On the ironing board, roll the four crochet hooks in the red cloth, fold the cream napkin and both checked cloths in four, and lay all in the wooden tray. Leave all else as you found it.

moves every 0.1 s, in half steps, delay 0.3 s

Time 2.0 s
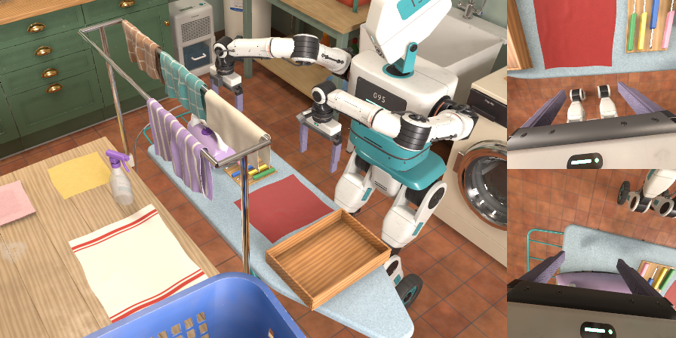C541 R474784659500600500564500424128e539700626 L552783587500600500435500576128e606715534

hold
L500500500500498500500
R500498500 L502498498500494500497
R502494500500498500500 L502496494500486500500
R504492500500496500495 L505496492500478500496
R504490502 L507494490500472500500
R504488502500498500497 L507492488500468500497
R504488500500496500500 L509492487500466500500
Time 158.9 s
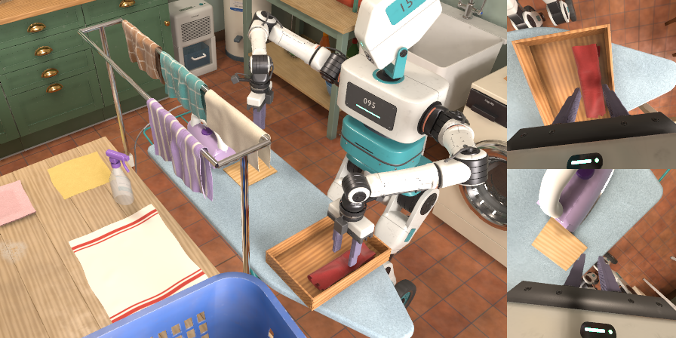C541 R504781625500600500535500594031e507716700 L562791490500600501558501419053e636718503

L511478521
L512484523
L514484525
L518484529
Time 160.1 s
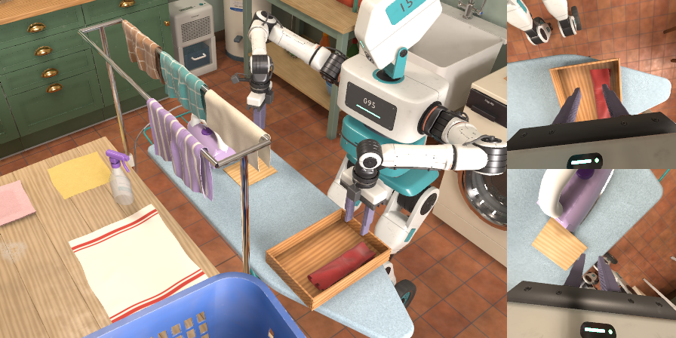C541 R504781625500600500535500594031e507716700 L572778508500600501558501419053e647711504

hold
hold
R500496500 L500496500
R500484500e500484498 L500484500e500482500
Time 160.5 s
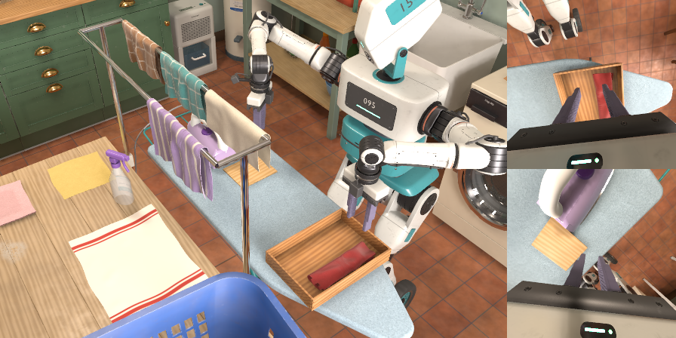C541 R504781625500600500535500594031e507716700 L574778511500600501558501419053e649711504

R500468500e500466498 L500468500e500464500
R500456500e500456498 L500456500e500456500
R500450500e500456498 L500448500e500454502
R500452500e500456498 L498450500e500456502
R500458500e500458500 L500458500e500460500
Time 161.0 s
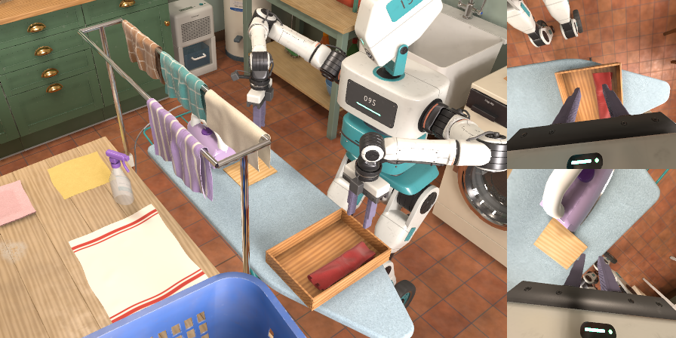C541 R504777625500600500535500594031e507712700 L574774511500600501558501419053e649707504

R500460500e500460500 L502462500e500460500
R500462500e500460500 L500462500e500460500
R500464500e500460500 L500464500e500462500
R500474500e498464500 L500474500e500466498
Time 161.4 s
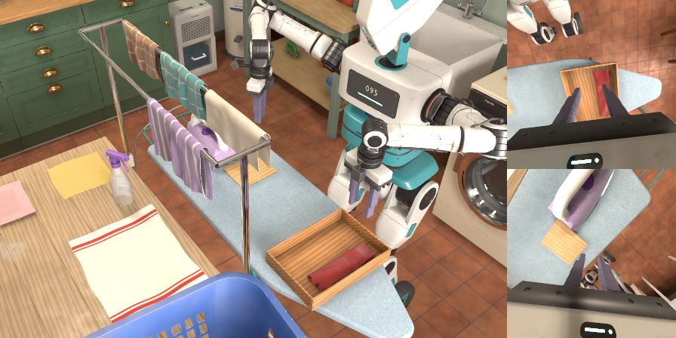C541 R504766625500600500535500594031e507702700 L574763511500600501558501419053e648697504

R500488500
hold
hold
R500498500
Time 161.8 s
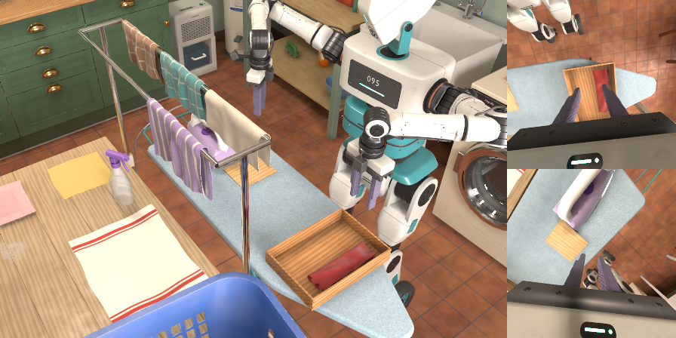C541 R504759625500600500535500594031e507693700 L574756511500600501558501419053e648689504

hold
B501500500
B510500500
B525500500
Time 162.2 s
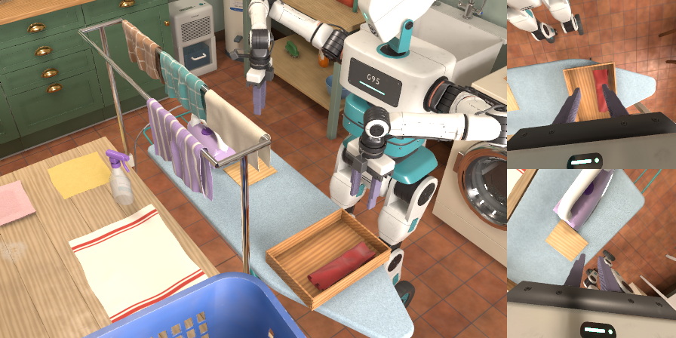C541 R504759625500600500535500594031e507693700 L574756511500600501558501419053e648688504

B537500500
B542500500
B537500500
B523500500
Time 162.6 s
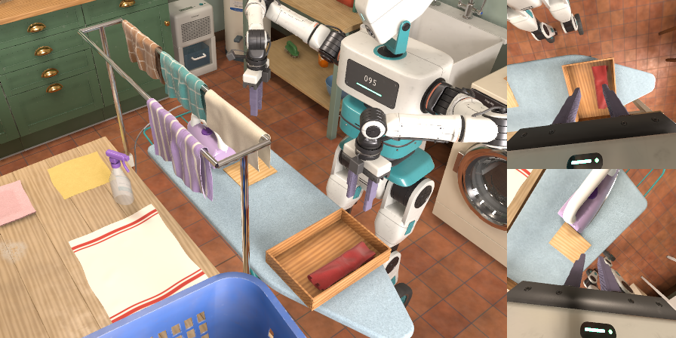C541 R501758623499600500535500594031e503693697 L571755508500600501558501419053e645688501

hold
hold
hold
hold
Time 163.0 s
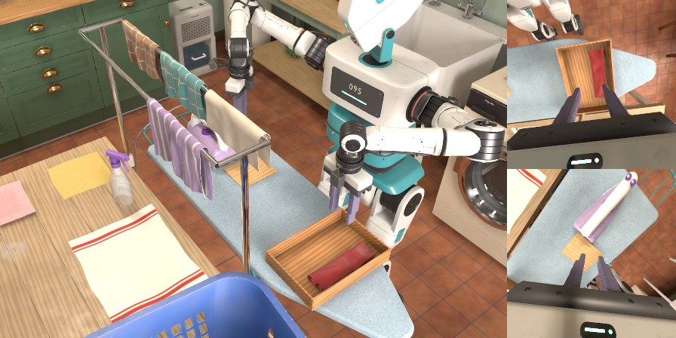C541 R487759611500600500535499594031e492693687 L557756497501600501558501419053e633688491

hold
hold
hold
R500490498500502502500
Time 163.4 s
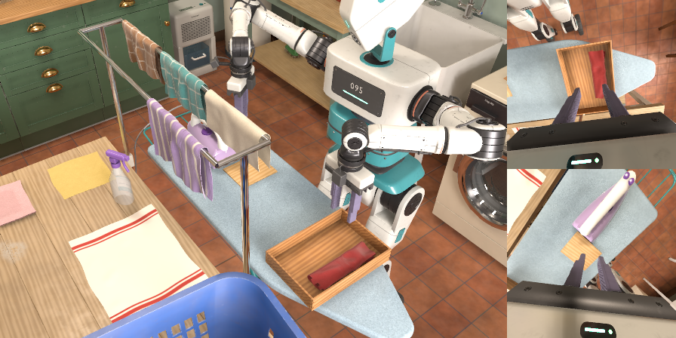C541 R488759612500600500535500594031e492693687 L558756498500600501558501419053e633688491

R500478494498504502504
R503458486496506504500
R503440482494510506509
R502426476493514508500
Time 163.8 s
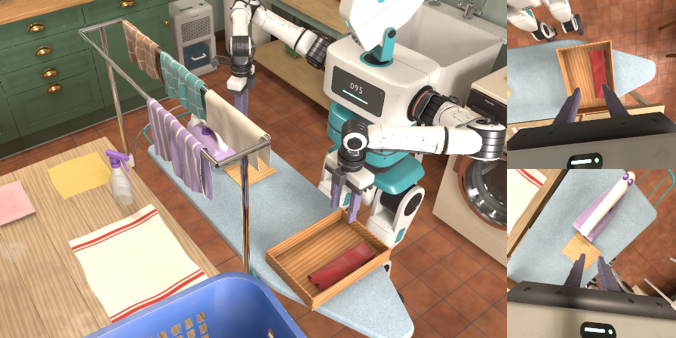C541 R488757612499600500536500593031e492693687 L558756498500600501558501419053e633688491

R502418470491514509507
R502416468491514509500e515454481
R502416466491516509505e520450477
R500418466491516509500
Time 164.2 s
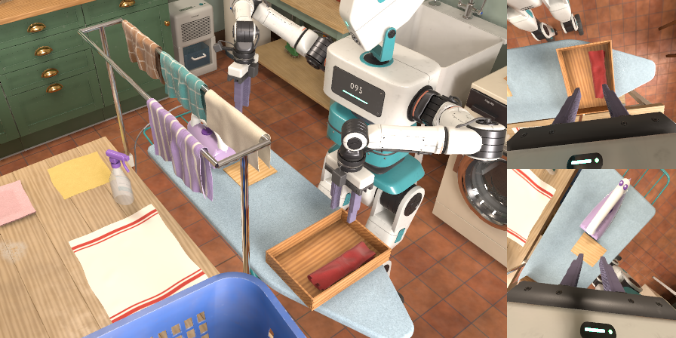C541 R489745608495600496542506591040e493688685 L558756498500600501558501419053e633688491

R501418464491516509506
R501416460491514507500
R501414460491514507506
R501410456489514507500
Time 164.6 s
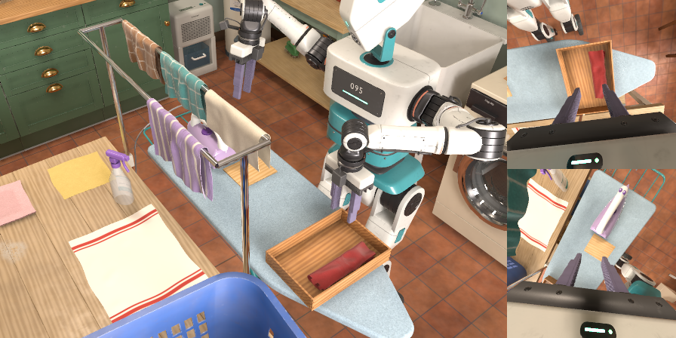C541 R489724600486598489553517583055e497678680 L558756498500600501558501419053e633688491

R501406454489512507506e533452458
R499404452489512507500
R500406450489514507506
R496416446489514507500
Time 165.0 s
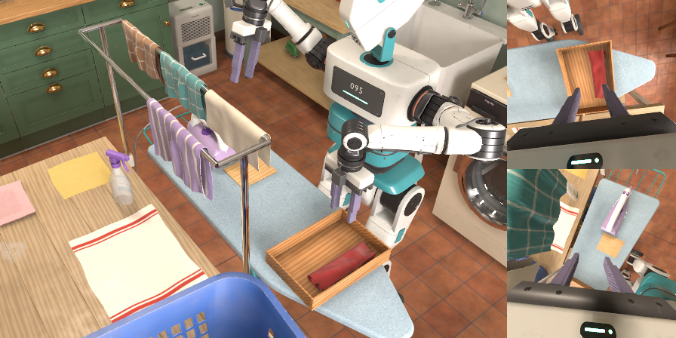C541 R489704590479597484560525576067e502668672 L558756498500600501558501419053e633688491

R494428443489514507507
R490446441489514507500
R486466441489512507503
R477486434491510507500
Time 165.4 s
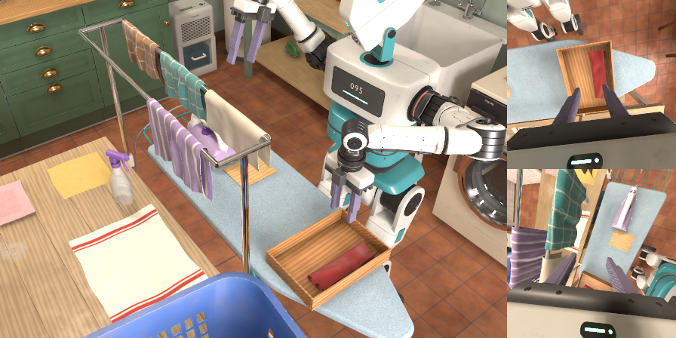C541 R489684579472594480566534567080e510658660 L558756498500600501558501419053e633688491

R469498426492510505503
R460506415492508503500
R454510415492508503500
R457516431494506504500
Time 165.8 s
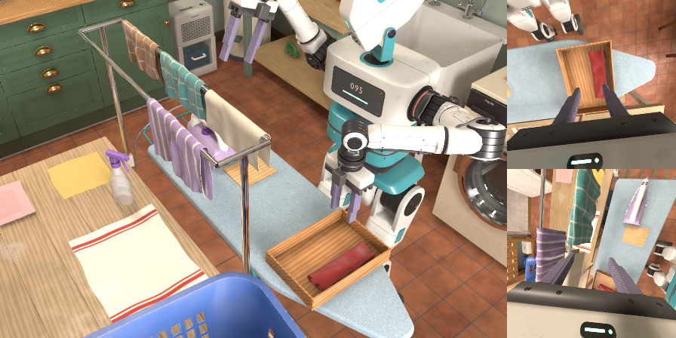C541 R485678565466591476570541558086e515655646 L558756498500600501558501419053e633688491

R463520449496504502500
R474520470498502502500
R485518485498500502503
R494508494
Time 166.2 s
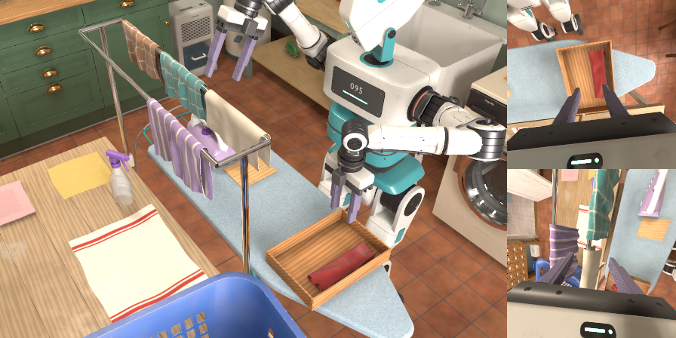C541 R476681548464590474573545552086e516659629 L558756498500600501558501419053e633688491

R498502500
hold
hold
hold
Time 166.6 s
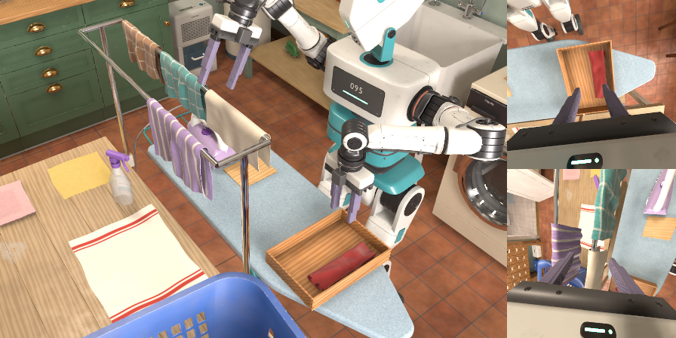C541 R473683545463589473573546551086e515661626 L558756498500600501558501419053e633688491

hold
R498504498502500500500
R496510496502500498500
R492520493502500496500
R488528493502500496503
R486534493504500496500
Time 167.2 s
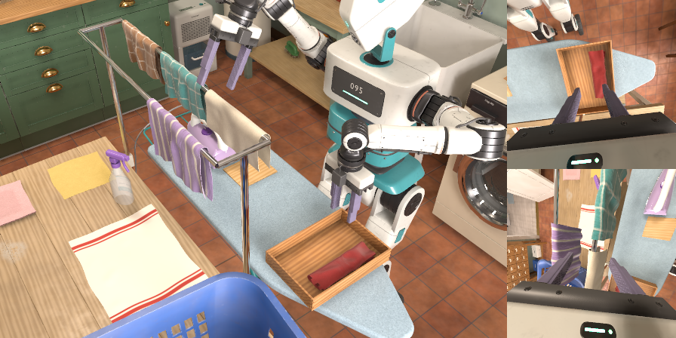C541 R473684545463589474573545552089e515661625 L558756498500600501558501419053e633688491

R484538493504500494505
R487540491504500494500
R487542491504500494500
R489540491504500494500
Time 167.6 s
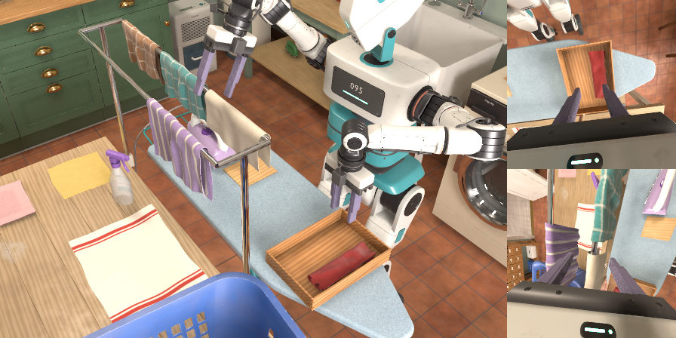C541 R471691543466591476574541553089e513664623 L558756498500600501558501419053e633688491

R488540493504500494500
R488542493502500496500
R490542493502500496500
R492538495504502496500
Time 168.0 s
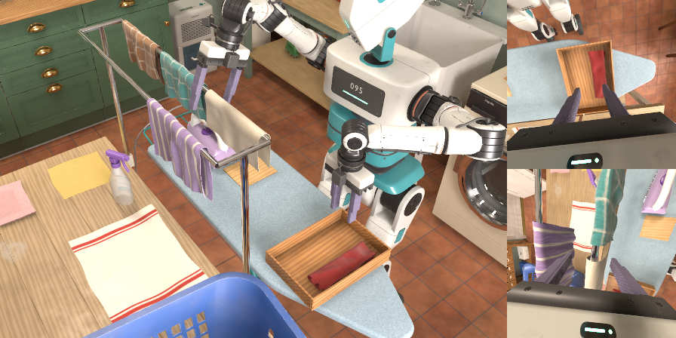C541 R468699541470593479576537554094e511668620 L558756498500600501558501419053e633688491

R492532495502500496500
R494522496
R498512498500500498500
R500506500
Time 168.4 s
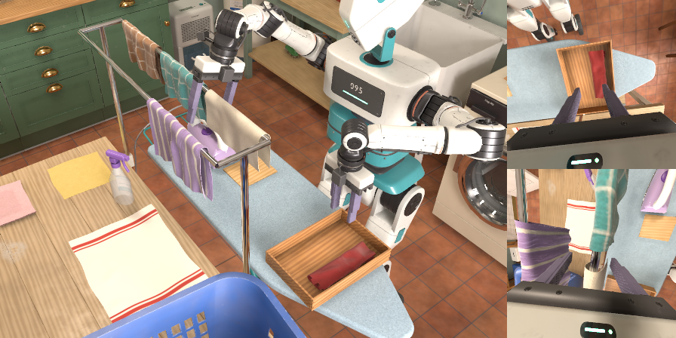C541 R466708540473595482577533555094e508672618 L558756498500600501558501419053e633688491

hold
hold
hold
hold
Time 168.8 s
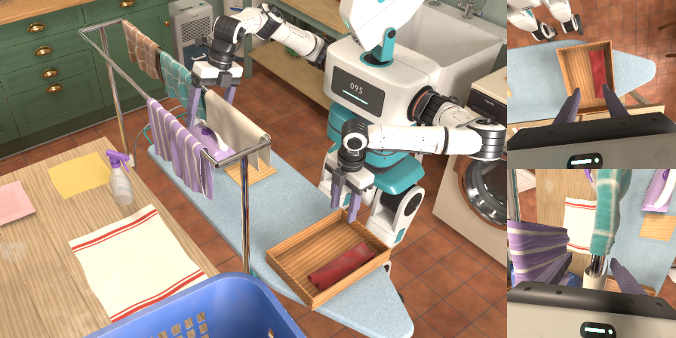C541 R465711539475595482577531555094e507673618 L558756498500600501558501419053e633688491

R500500500500500500497
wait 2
R500500500500500500497
hold
R500500500500500500497
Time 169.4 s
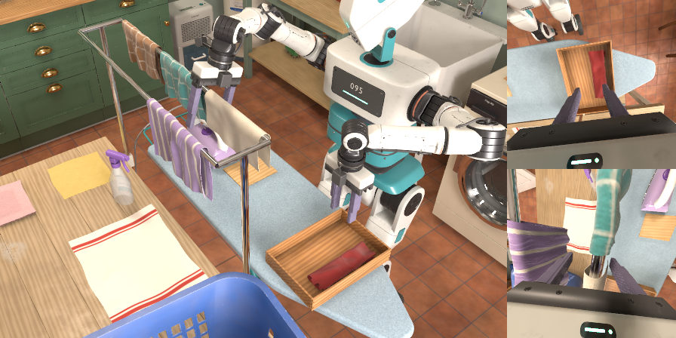C541 R465711539475595482577531555091e507673618 L558756498500600501558501419053e633688491

hold
R500500500500500500497
hold
R500500500500500500497
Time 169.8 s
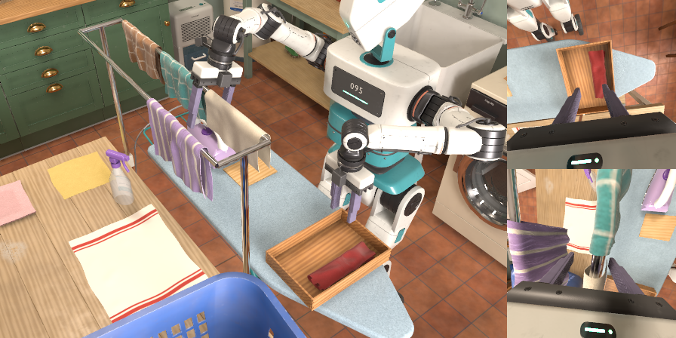C541 R465711539475595482578531555085e507673618 L558756498500600501558501419053e633688491

hold
R500500500500500500497
hold
R500500500500500500497
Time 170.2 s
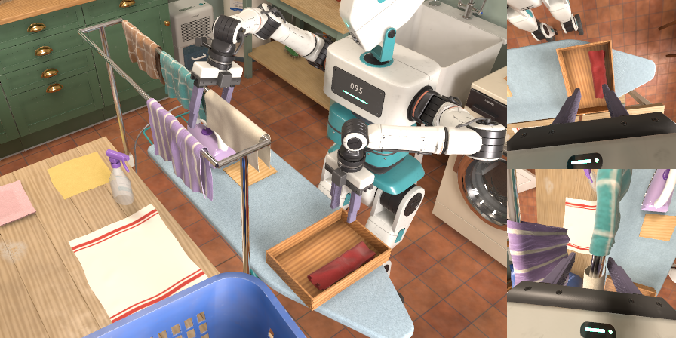C541 R465711539475595482578531555079e507673618 L558756498500600501558501419053e633688491

hold
R500500500500500500497
hold
R500500500500500500497
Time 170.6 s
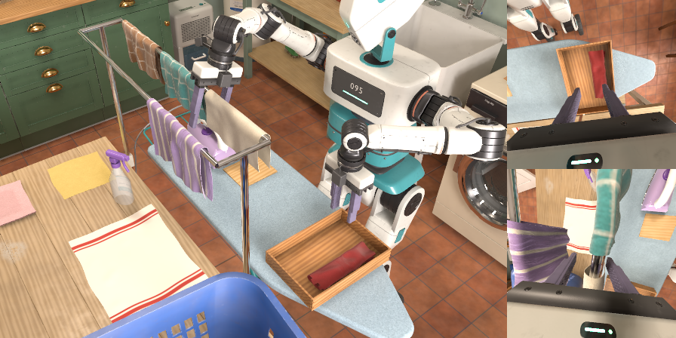C541 R465711539475595482578531555073e507673618 L558756498500600501558501419053e633688491

hold
R500500500500500500497
hold
R500500500500500500497
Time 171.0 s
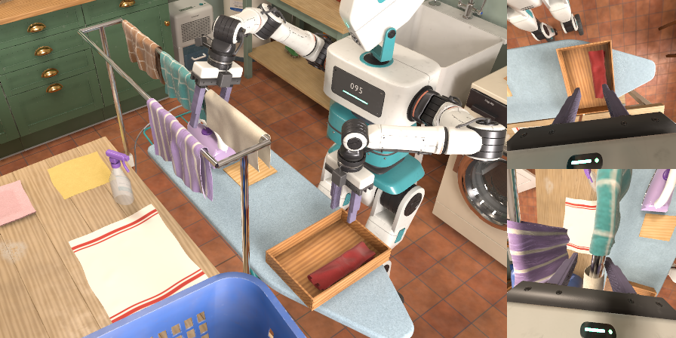C541 R465711539475595482578531555067e507673618 L558756498500600501558501419053e633688491

hold
R500500500500500500497
hold
R500500500500500500497
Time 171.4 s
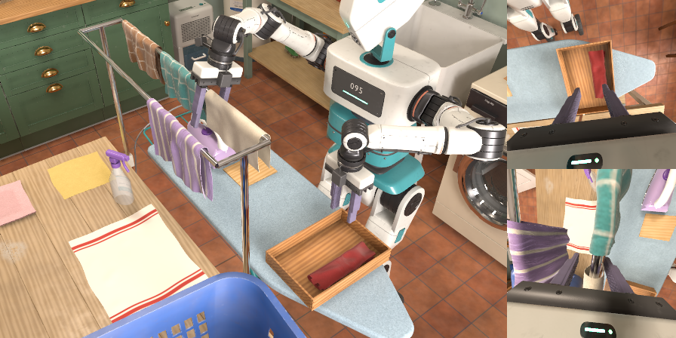C541 R465711539475595482578531555061e507673618 L558756498500600501558501419053e633688491

hold
R500500500500500500497
hold
R500500500500500500497
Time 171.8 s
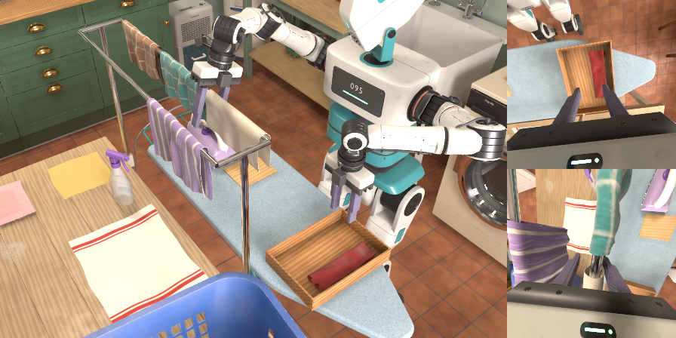C541 R465711539475595482578531555055e507673618 L558756498500600501558501419053e633688491

hold
R500500500500500500497
hold
R500500500500500500497
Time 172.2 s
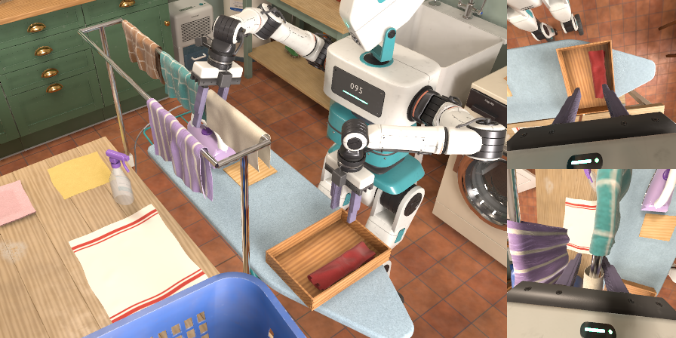C541 R465711539475595482578531555049e507673618 L558756498500600501558501419053e633688491

hold
R500500500500500500497
hold
R500500500500500500497
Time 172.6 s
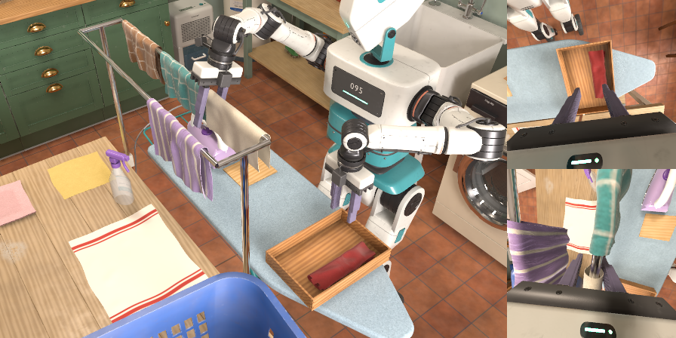C541 R465711539475595482578531555043e507673618 L558756498500600501558501419053e633688491

hold
R500500500500500500497
hold
R500500500500500500497
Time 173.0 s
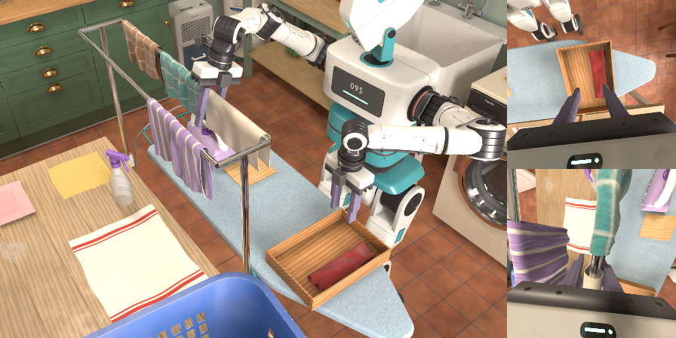C541 R465711539475595482578531555037e507673618 L558756498500600501558501419053e633688491

hold
R500500500500500500497
hold
R500500500500500500497
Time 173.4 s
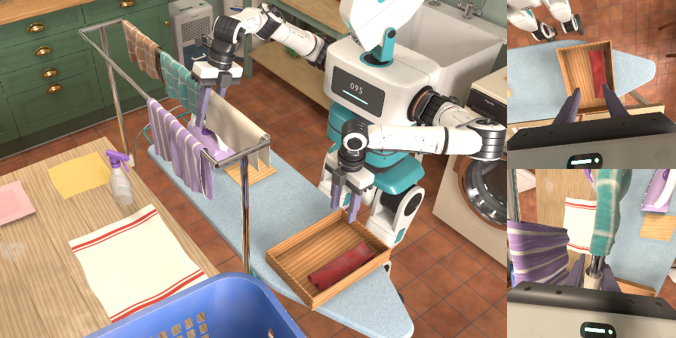C541 R465711539475595482578531555031e507673618 L558756498500600501558501419053e633688491

hold
R500500500500500500497
hold
R500500500500500500497
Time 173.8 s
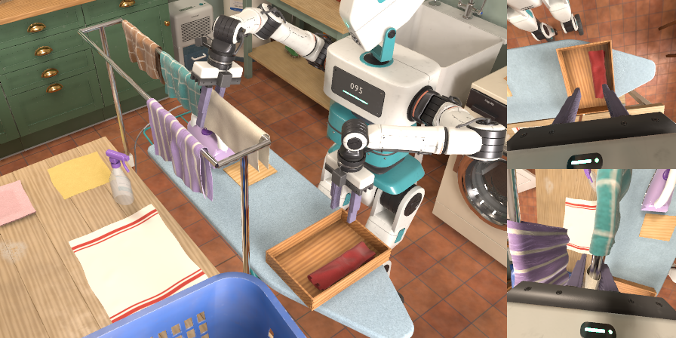C541 R465711539475595482578531555025e507673618 L558756498500600501558501419053e633688491

hold
R500498500500500500497
hold
R498500498502500500497
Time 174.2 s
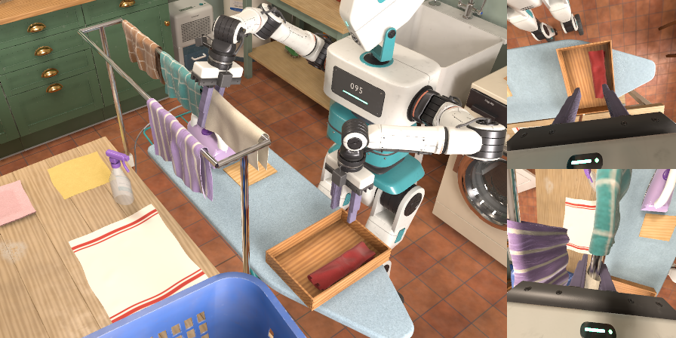C541 R465711540474595482577531555019e507673618 L558756498500600501558501419053e633688491

hold
R498500498500500498500
hold
hold
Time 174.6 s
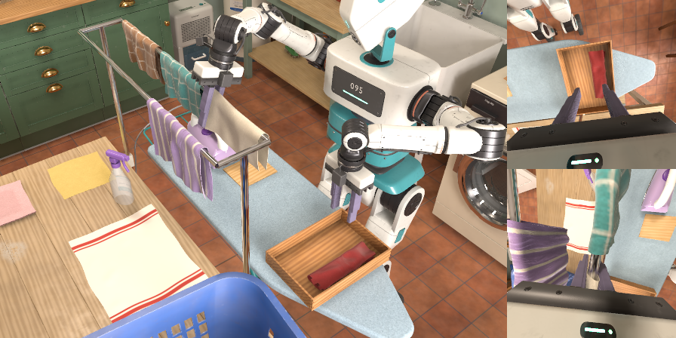C541 R466711540474595482577532555017e507673618 L559756498500600501558501419053e633688491

hold
hold
hold
hold
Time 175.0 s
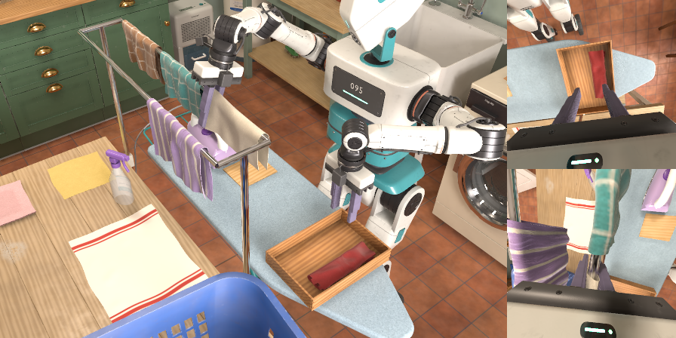C541 R466711540474595482577532555017e507673618 L559756498500600501558501419053e633688491

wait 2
R500500500
R500500502502502498500
R502500502
R502498500
R502494500
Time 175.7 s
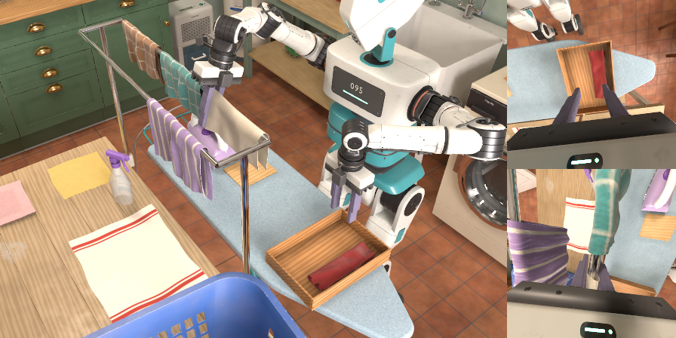C541 R466711540474595482577532555017e507673618 L559756498500600501558501419053e633688491

R502492500
R502488500
R502486502498500500500
R502484502
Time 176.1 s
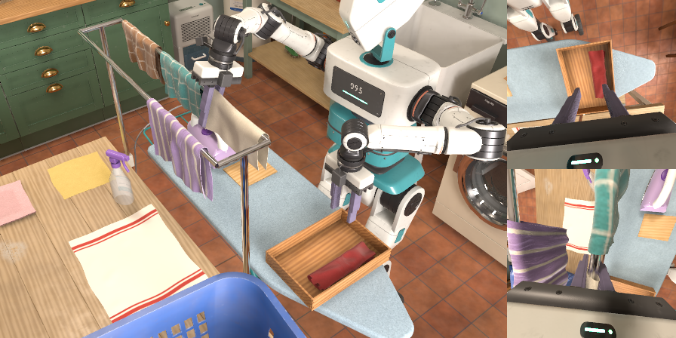C541 R466711540475595483578531555017e507673618 L558756498500600501558501419053e633689491

R502486502500502500500
R502486502500502502500
R502486502
R502486502500500500500
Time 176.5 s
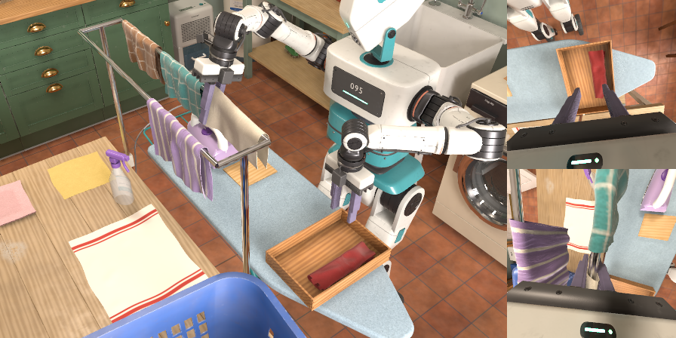C541 R466709540474595482577531555017e507672618 L558756498500600501558501419053e633688491

R502486502
R502486502498500500500
R502486502
R502488504500502500500
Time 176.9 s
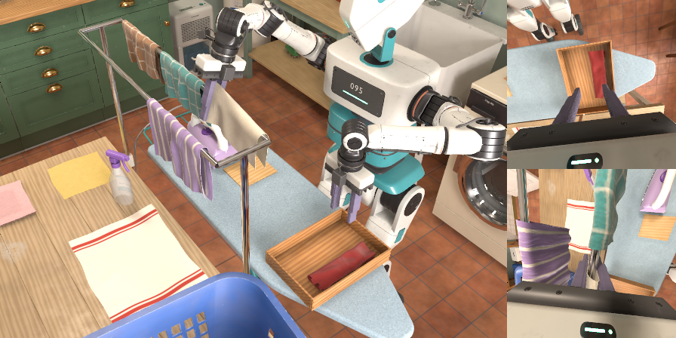C541 R467706540473595482577533555017e508671618 L558756498500600501558501419053e633688491

R502486502
R502486502500500502500
R502488502
R502492502
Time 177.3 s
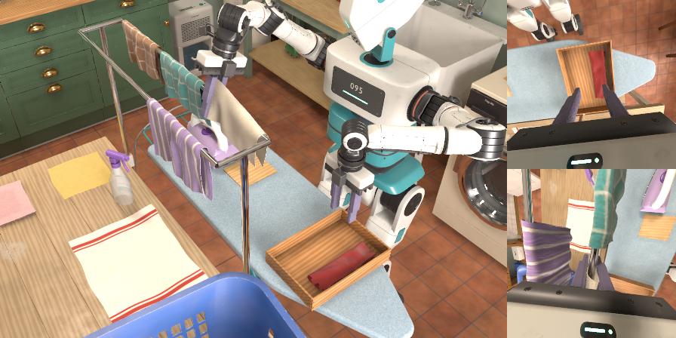C541 R467704541473594481577533554017e509670619 L558756498500600501558501419053e633688491

hold
hold
R500498500
hold
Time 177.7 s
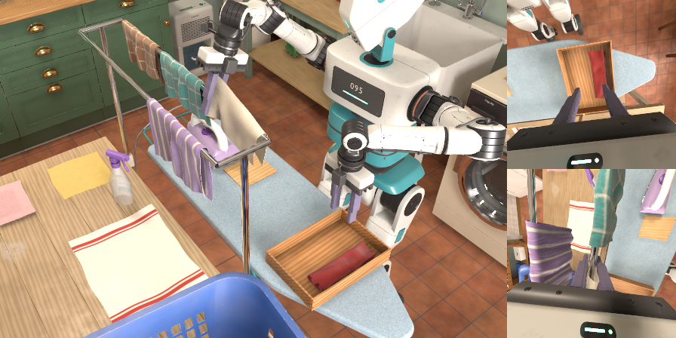C541 R468702541472594481576534555017e510669619 L558756498500600501558501419053e633688491

hold
hold
hold
hold
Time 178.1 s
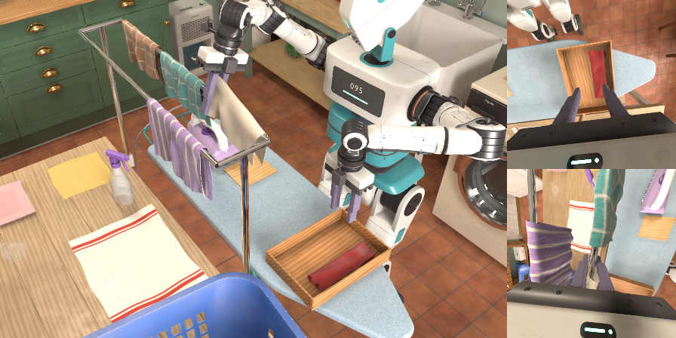C541 R468702541472594481576534555017e510669619 L558756498500600501558501419053e633688491

hold
R500492500498500500500
R502488502496500502500
R502484502e507488513
R504484504
R504486502498500502500
R502488502
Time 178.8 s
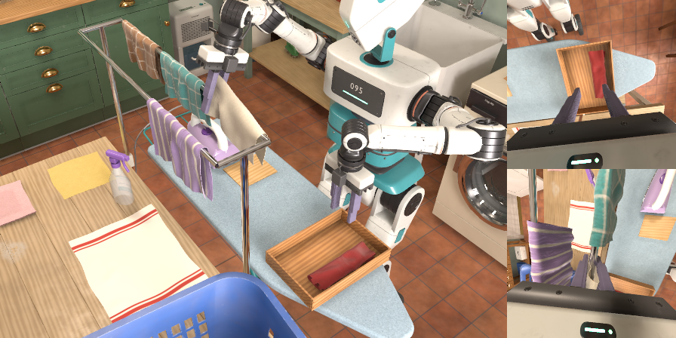C541 R468701541471593479576536554017e509669620 L558756498500600501558501419053e633688491

R504486502
R504484502
R504484502498502502500
R504486502
